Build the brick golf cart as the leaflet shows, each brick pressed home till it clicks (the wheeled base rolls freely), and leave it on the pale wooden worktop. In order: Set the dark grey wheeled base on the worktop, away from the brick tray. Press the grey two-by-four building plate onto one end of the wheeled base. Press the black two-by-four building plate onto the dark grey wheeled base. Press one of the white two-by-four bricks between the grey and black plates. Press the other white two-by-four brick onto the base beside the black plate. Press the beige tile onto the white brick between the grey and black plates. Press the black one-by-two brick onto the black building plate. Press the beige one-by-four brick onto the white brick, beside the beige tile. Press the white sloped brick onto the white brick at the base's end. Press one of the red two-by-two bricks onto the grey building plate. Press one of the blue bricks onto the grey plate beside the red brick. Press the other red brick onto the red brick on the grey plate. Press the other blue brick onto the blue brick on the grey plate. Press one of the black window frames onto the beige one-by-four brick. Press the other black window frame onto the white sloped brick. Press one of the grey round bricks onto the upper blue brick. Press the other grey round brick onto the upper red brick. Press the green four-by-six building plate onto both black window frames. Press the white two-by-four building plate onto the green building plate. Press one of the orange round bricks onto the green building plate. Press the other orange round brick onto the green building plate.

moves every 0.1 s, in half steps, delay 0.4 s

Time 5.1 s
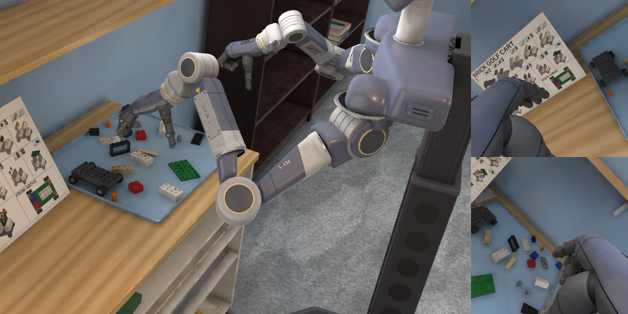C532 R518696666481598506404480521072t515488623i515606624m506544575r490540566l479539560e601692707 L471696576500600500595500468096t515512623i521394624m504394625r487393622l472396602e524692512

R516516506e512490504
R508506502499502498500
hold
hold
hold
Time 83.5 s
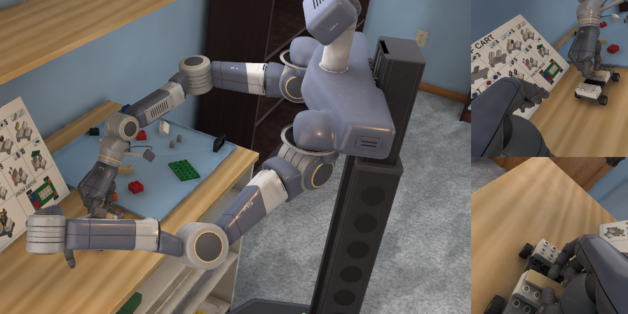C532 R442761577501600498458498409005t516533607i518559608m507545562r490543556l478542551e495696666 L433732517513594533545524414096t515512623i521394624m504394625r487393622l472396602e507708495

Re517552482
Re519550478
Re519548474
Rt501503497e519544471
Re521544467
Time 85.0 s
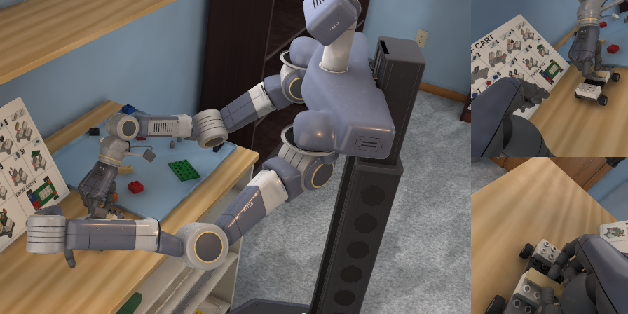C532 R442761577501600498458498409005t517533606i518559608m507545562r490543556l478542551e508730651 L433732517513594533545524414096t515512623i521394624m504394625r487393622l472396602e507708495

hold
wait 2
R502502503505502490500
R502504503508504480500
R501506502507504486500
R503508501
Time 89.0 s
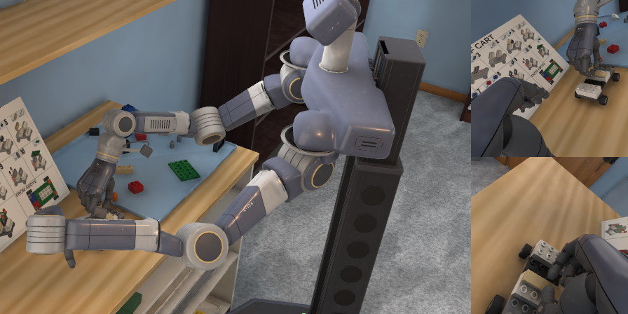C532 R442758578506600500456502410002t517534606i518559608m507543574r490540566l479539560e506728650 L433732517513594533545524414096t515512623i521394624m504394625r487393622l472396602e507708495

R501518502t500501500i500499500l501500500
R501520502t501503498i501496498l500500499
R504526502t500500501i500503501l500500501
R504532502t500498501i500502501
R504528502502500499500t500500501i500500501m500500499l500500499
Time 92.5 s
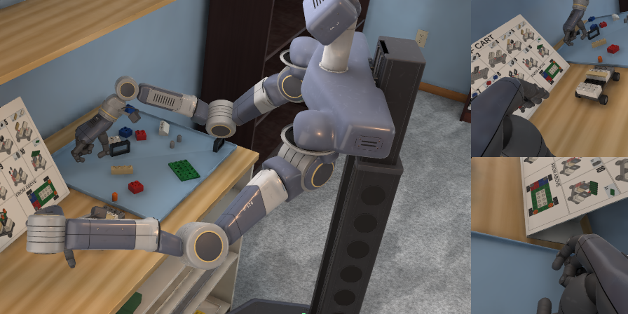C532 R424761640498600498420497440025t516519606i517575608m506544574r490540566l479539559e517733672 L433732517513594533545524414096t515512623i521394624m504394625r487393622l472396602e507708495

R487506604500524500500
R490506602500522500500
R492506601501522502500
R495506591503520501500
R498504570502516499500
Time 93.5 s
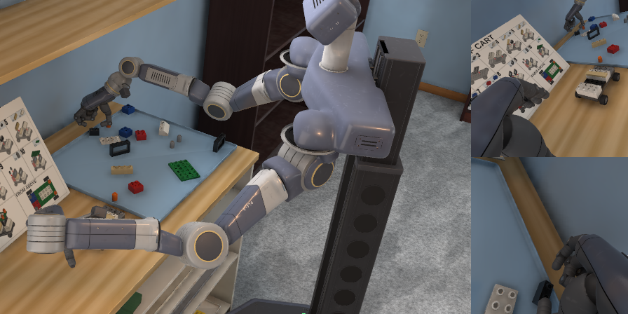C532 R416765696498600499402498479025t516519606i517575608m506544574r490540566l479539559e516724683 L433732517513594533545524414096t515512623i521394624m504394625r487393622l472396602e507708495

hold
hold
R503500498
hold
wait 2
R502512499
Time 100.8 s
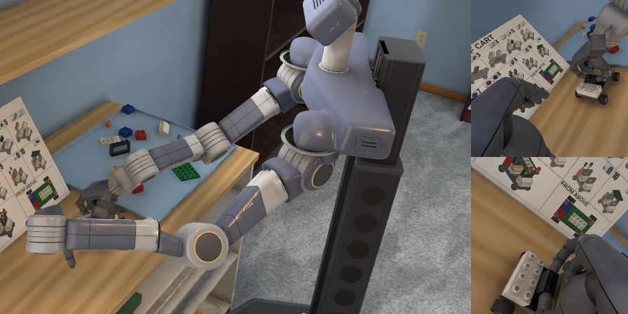C532 R440761572499600502410498544016t517525607i518567608m506545562r490543556l478542551e509726624 L433732517513594533545524414096t515512623i521394624m504394625r487393622l472396602e507708495

hold
hold
hold
R501494502
R501488502
hold
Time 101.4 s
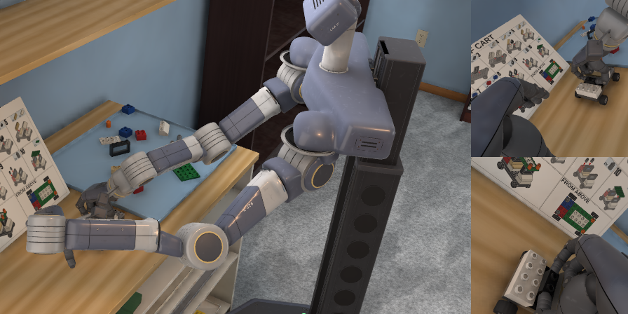C532 R440763572499600502411499546016t519525607i517567608m506545562r490543556l478542551e509726622 L433732517513594533545524414096t515512623i521394624m504394625r487393622l472396602e507708495

R502494503
hold
hold
hold
R502502499499490498500
R502504499498482497500
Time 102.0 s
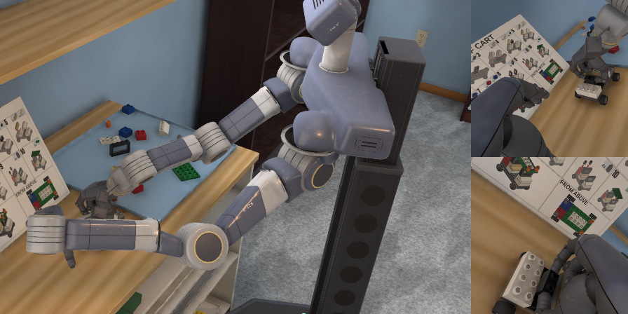C532 R440761572499600502411499546016t519525607i517567608m506545562r490543556l478542551e509725622 L433732517513594533545524414096t515512623i521394624m504394625r487393622l472396602e507708495

R501506502498486497500t499512495
R501508502
R501506502500500500500
hold
hold
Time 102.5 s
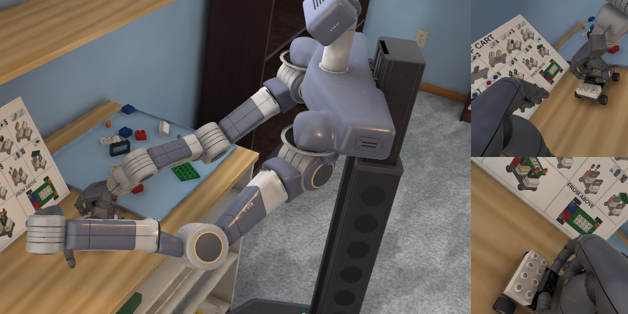C532 R440762572501600501408500539016t519525607i517567608m506545562r490543556l478542551e509726624 L433732517513594533545524414096t515512623i521394624m504394625r487393622l472396602e507708495

hold
hold
R503496501
R503490501
hold
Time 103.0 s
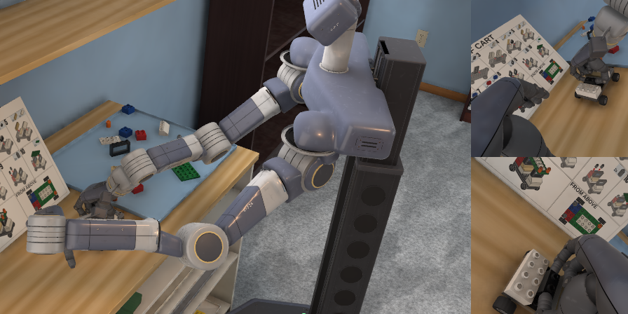C532 R440763572501600501408501538016t518525607i517567608m506545562r490543556l478542551e509727624 L433732517513594533545524414096t515512623i521394624m504394625r487393622l472396602e507708495

R502494503
hold
hold
hold
R501500502501504502500
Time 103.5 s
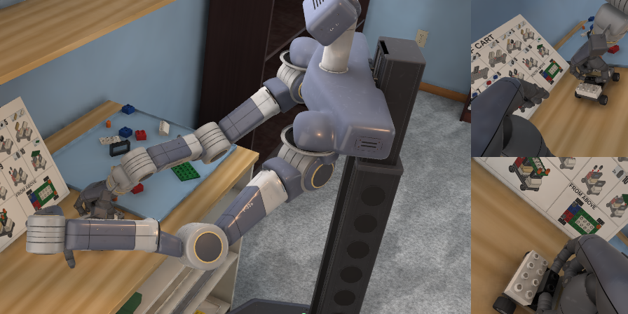C532 R440762571502600501408501538016t518525607i517567608m506545562r490543556l478542551e509726624 L433732517513594533545524414096t515512623i521394624m504394625r487393622l472396602e507708495

R501502502501506502500
R502504499
R503508501
R501504502
hold
hold
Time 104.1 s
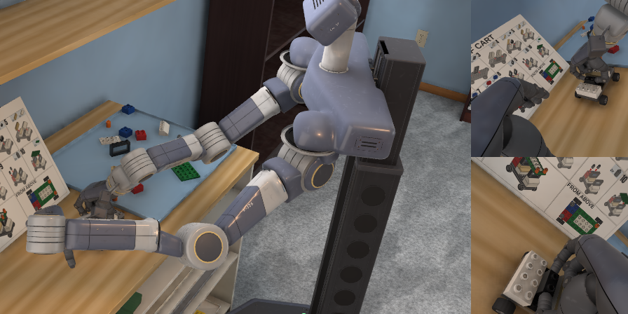C532 R440762572501600502408500540016t518525607i517567608m506545562r490543556l478542551e509726623 L433732517513594533545524414096t515512623i521394624m504394625r487393622l472396602e507708495

hold
hold
Rt500508497i502491497
Rt500502499i500498499
Rt500499500i500501500
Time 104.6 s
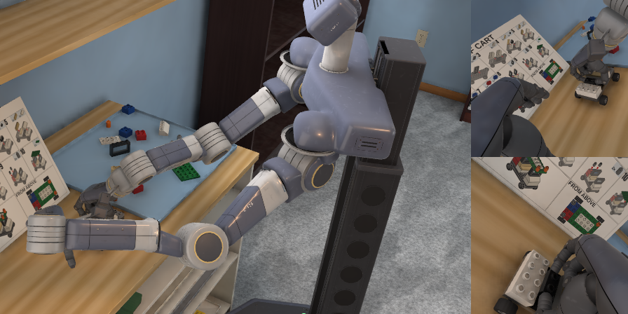C532 R439763571501600502409500541016t517525607i517567608m506545562r490543556l478542551e509726623 L433732517513594533545524414096t515512623i521394624m504394625r487393622l472396602e507708495

Rt499497500i499502500
Rt500496500i500503500
Rt499495500i499505500m500500501r500499501l500500501
Rt500498500m500499506r500498503l500499504
Ri500502499m500500507r500499503l501497504
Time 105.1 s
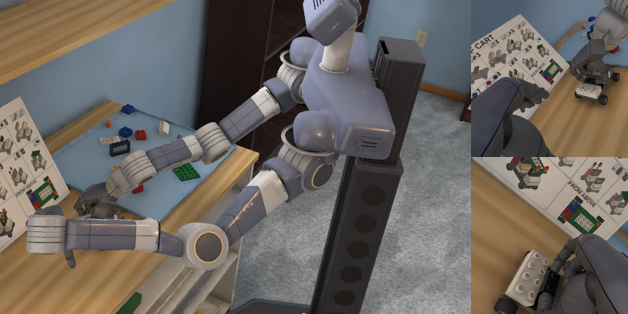C532 R439763571501600502409500541017t518525607i517568608m506545562r490543556l478542551e509726623 L433732517513594533545524414096t515512623i521394624m504394625r487393622l472396602e507708495

Rm500500506r500499506l501499504
Rm500500506l500500502
Rl500500502
R503494501r500500502l500500502
R503490501m500500501r500500502
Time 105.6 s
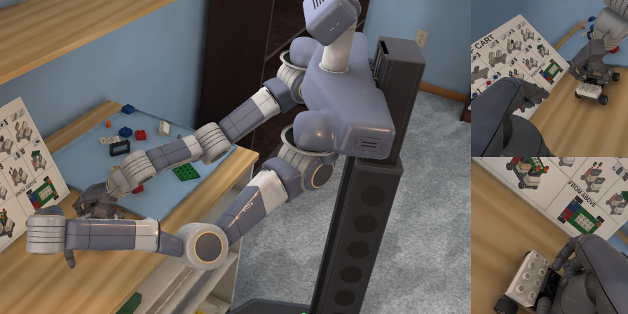C532 R439763571501600502409500541024t517520607i516573608m506544567r490541559l478540554e509726623 L433732517513594533545524414096t515512623i521394624m504394625r487393622l472396602e507708495

R501486502m500500501r500500502l501500502
R502484503e492490503
R502484503r500499501
R502486503l500499501
hold
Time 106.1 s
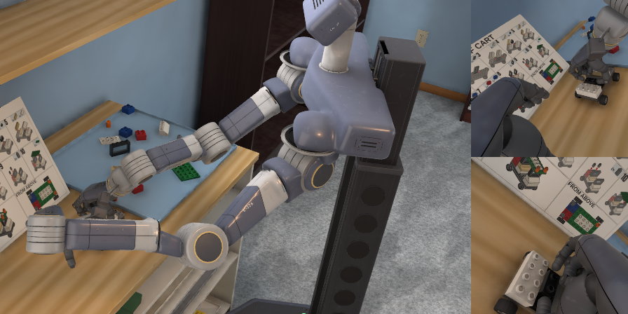C532 R439762571501600502409500541023t517520607i517573607m506544573r490541564l478540557e509726623 L433732517513594533545524414096t515512623i521394624m504394625r487393622l472396602e507708495

hold
hold
hold
hold
R501496502t500506499i500495500
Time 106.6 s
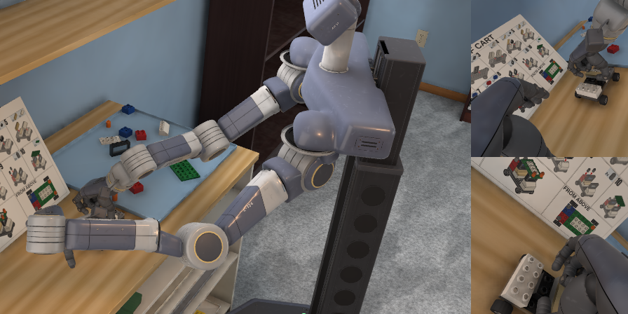C532 R440759571501600502409500541023t517520607i517573607m506544574r490540566l478539559e508724624 L433732517513594533545524414096t515512623i521394624m504394625r487393622l472396602e507708495

hold
R503496501i501495500
R503496501t500502500i501495500
R503494501499502503500i500495500
R504496502t500501500i500495500
R504498502499502503500t500503500i500495500
R502498503499502503500t500504500i500495500
R502498503499502503500t501504500i501495500
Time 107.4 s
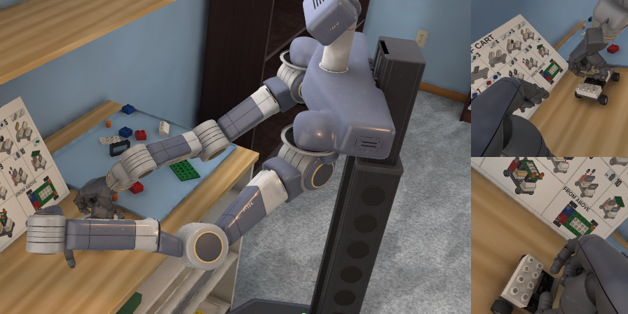C532 R439758571501600502409500541014t517526606i518567607m506544574r490540566l478539559e508724623 L433732517513594533545524414096t515512623i521394624m504394625r487393622l472396602e507708495

Rt500504500i500496500
Rt500503500i500497500
R504500502t500503500
R504506502t500504500i500499500
R501512502501502502500t500504500
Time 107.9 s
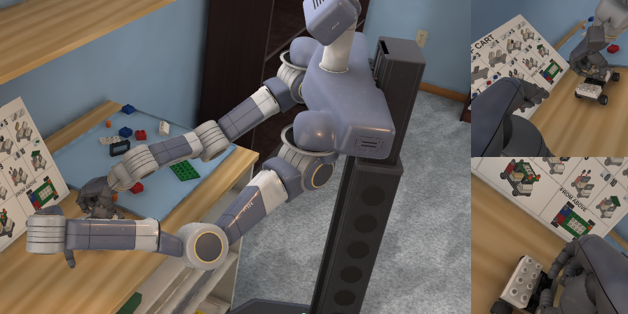C532 R440758571498600501410498542006t517530606i518559608m506544574r490540566l478539559e508725624 L433732517513594533545524414096t515512623i521394624m504394625r487393622l472396602e507708495

R501516502t500500499i500498499
R503518501t501505496i502493496m500500498r500501498l501501498
R502524503t501510494i502489494m500500497r500500497
R502526503t502512494i502488494m500500497r500500497l501501497
Rt501509496i501493497m500500497r500500497
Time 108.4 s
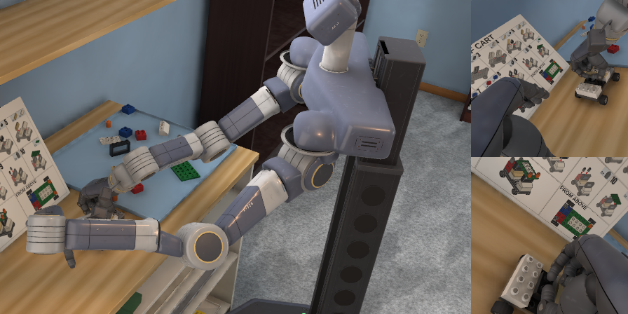C532 R440759572498600502410497543000t517536606i518556608m506544574r490540566l478539559e509725624 L433732517513594533545524414096t515512623i521394624m504394625r487393622l472396602e507708495

R505522504501500497500t501508497i500494498m500500497r500500497l500500498
R505514504t501506498i500495499m500500497r500500497l500500498
R506504506t501505499i500496499m500500497r500500497l500500498
R503498505t501504500i499498500m500500497r500501497l500501498
R502494503t501503500i500499500m500500497r500501497l500501498
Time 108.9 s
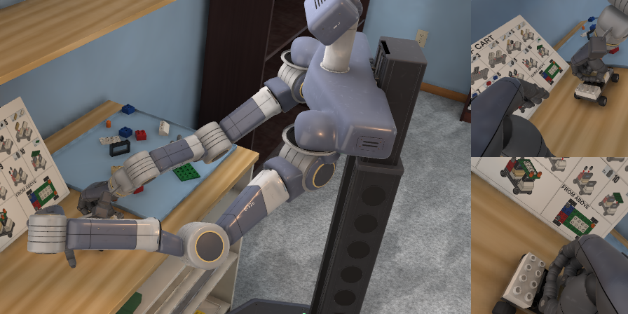C532 R439761571496600501410496543000t518540603i520551604m506544571r490540562l479540556e509726623 L433732517513594533545524414096t515512623i521394624m504394625r487393622l472396602e507708495

R504492502t501501500i500501501m500500497l500501498
R504494502t501500501i500501501m500501498r500501499
Rt500498502i499504502m500499507r500499506l500498505
Rt500498502m500500507
Rt500495501i499506501m500500506
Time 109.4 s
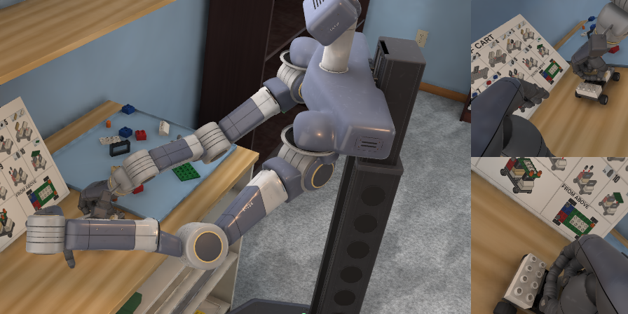C532 R439761571497600502410497543000t517540604i520551605m507544566r490541558l478541553e509726624 L433732517513594533545524414096t515512623i521394624m504394625r487393622l472396602e507708495

R501494502t499488501i498513501m500500502r500500502l501500502
R501488502t499481501i498519500m500500502r500500502l501500502
R503476505t497480506i497524509m500500502r500500502
R503468512500496500500t498482513i498520517m500500503r500500502l500500502
R505470537500490500500t500484515l500500501
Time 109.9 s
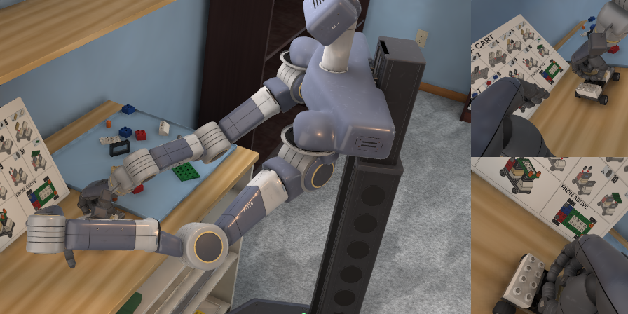C532 R440760572497600502410497543000t518538606i519556607m507544570r490540563l478539557e509726624 L433732517513594533545524414096t515512623i521394624m504394625r487393622l472396602e507708495

R507480565500484500500t502490510i500504506
R508496585499478498500t501494505i500502502e512540581
R511508593499476498500t499498501e523544586
R510512596500476500500i500501500e534544581
R509512594500476500500e539540575
